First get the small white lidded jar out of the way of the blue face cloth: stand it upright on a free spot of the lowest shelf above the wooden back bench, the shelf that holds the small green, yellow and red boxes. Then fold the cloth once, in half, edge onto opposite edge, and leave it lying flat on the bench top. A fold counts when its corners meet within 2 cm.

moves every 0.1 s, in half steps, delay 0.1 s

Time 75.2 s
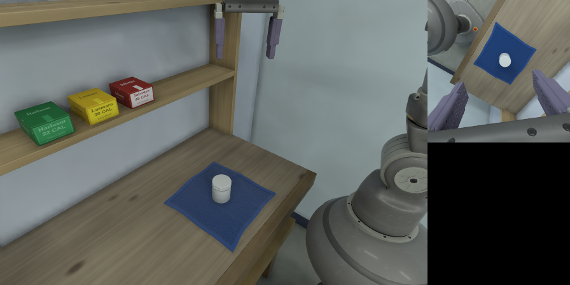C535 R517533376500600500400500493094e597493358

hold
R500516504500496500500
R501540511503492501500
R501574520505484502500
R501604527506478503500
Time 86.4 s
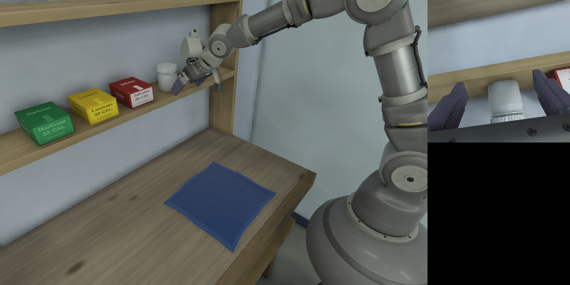C535 R481580444450575543435500424094e575504379

R606582449483498480500
R604594457482498478495
R603598459482498478500
R601600460482498478495
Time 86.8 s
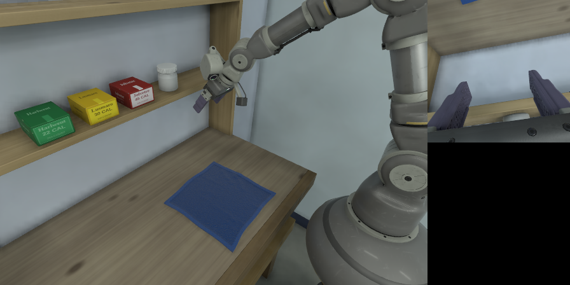C535 R498593435457583536435500424084e583500375

R601598460482498478500
R601600460481498476495
R602598462481498476500
R601598460482498478495
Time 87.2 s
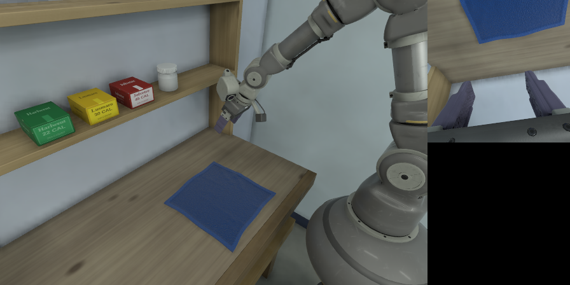C535 R515609429467590527436500423074e586499377

R601596460482498478500
R603598459482498478495
R603596459482498478500
R601596460483498477495
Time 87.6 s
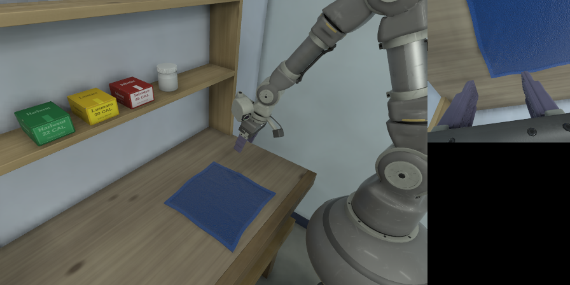C535 R531625423478596518437500422064e586501382

R601596460483498477500
R601596460482498478495
R601594460483498480500
R594584464484498482495
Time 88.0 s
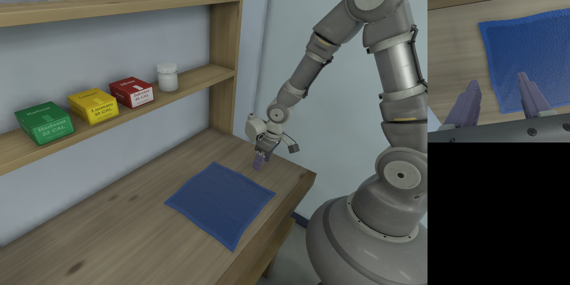C535 R548641416490599508438500421054e582505389

R581572469486498482500
R558552476491498487495
R534530487
R513512495498500496495
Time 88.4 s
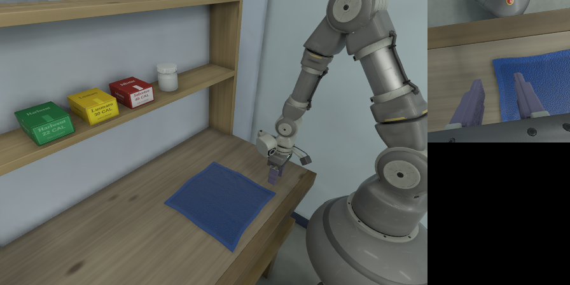C535 R560653412499600500439500421044e578512398

R504502498
R500498500500500500497
hold
R500498500500500500500
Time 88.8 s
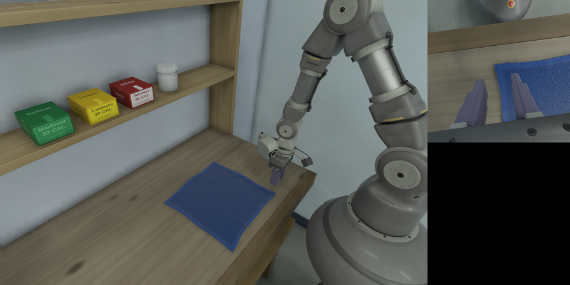C535 R561654411500600500439500421036e577513399

R500504500
R496524500
R494548501
R491572500
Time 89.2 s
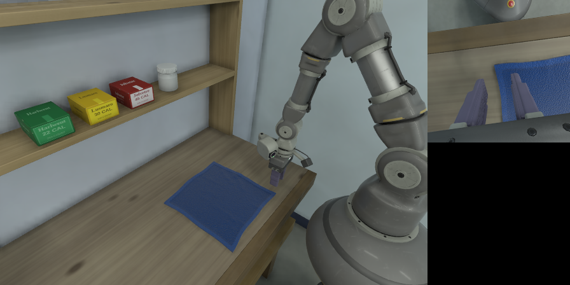C535 R561656411500600500439500421036e576514399

R492586502
R494578501
R498562501
R498536501
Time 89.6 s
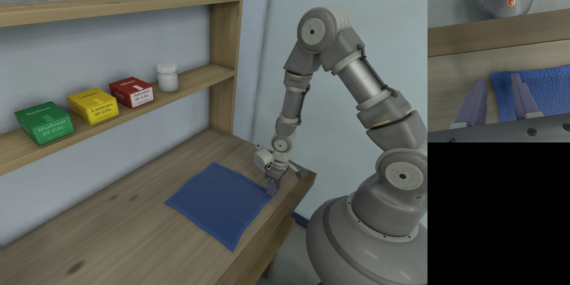C535 R560669412500600500439500421036e566525405

R500518500501500502489
R498506496
R496502493500500500477
R493502490
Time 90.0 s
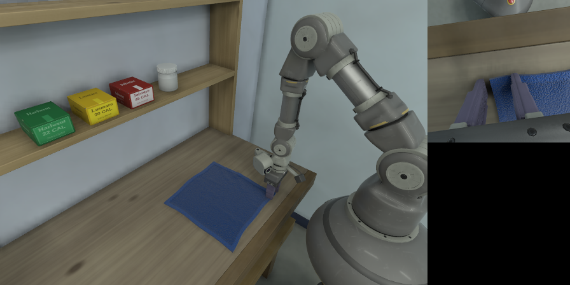C535 R560672412499600500439500421036e563529407

R492502489500500500478
R493502490
R493502490
hold
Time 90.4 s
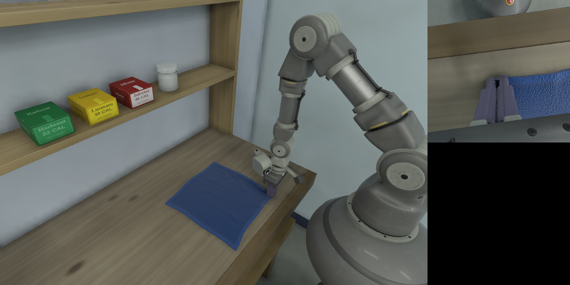C535 R559672410499600500439500421005e562529406

hold
hold
R501502497499500498490
hold
hold
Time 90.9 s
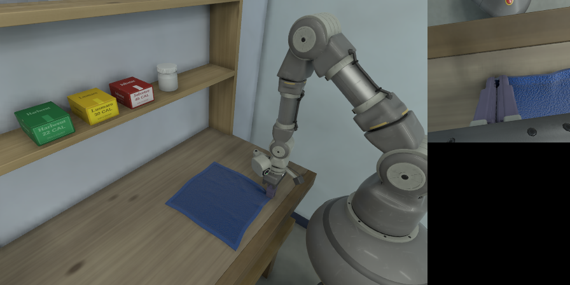C535 R558672409500600500439500421005e561529405

hold
R499500498
R494480489
R486454478
R471424459
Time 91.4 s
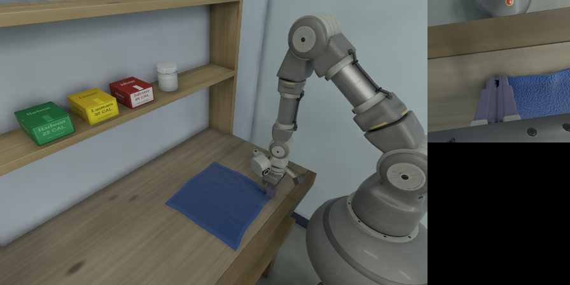C535 R558671409500600500439500421004e561528404

R457408439
R442412420
R432426405500500500500
R424450395
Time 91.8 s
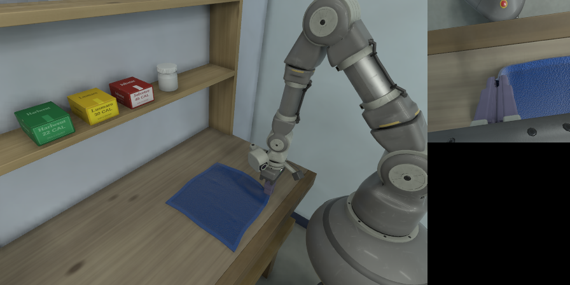C535 R552658401500600500439500421004e565516392

R421472388
R417494385
R417512385
R419530389
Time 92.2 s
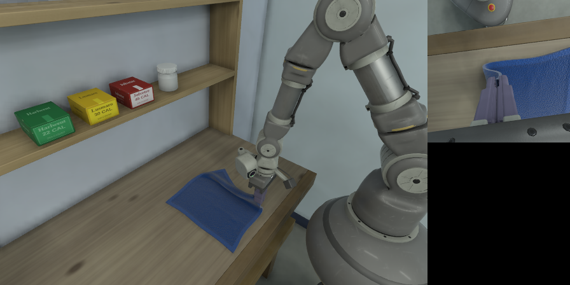C535 R539652383500600500439500421004e560512375

R425546397
R438552413
R454550434
R472534460
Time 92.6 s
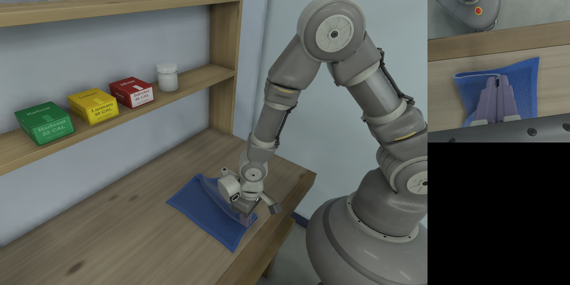C535 R527658366501600500439501421004e549518363

R486518482
hold
hold
hold
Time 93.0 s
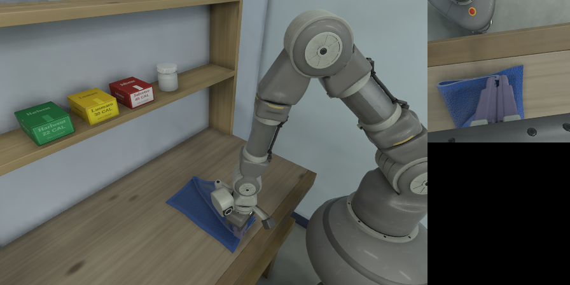C535 R523663361500600500439500421004e545522359

hold
R495512487
R490524476
R487536471
R488538477500500500532
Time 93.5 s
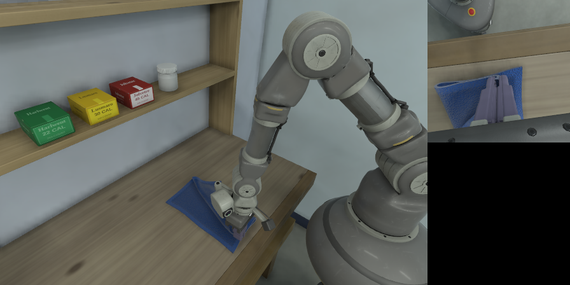C535 R523664360500600500439500421004e543523358

R493528488
R497516495
hold
hold
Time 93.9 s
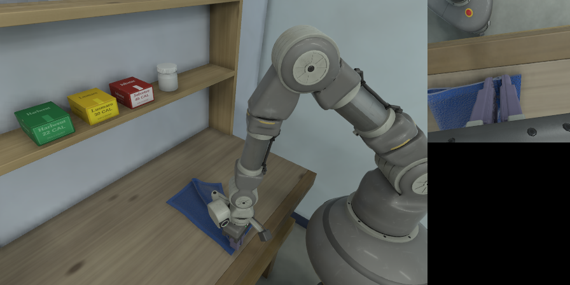C535 R521669357500600500439500421022e539528356

hold
R500494500
R501472502
R499446507500502500500
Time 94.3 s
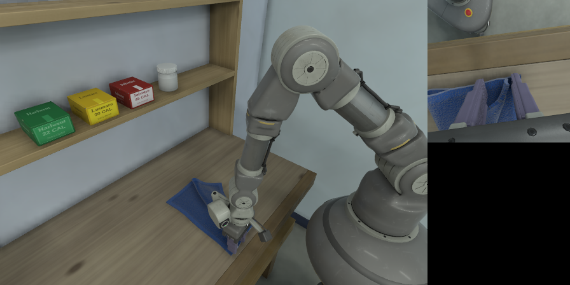C535 R521669356500600500439500421036e539528356

R496422527500510500500
R490416555500518500500
R484434590500530500500e550458560
R480462617500538500500
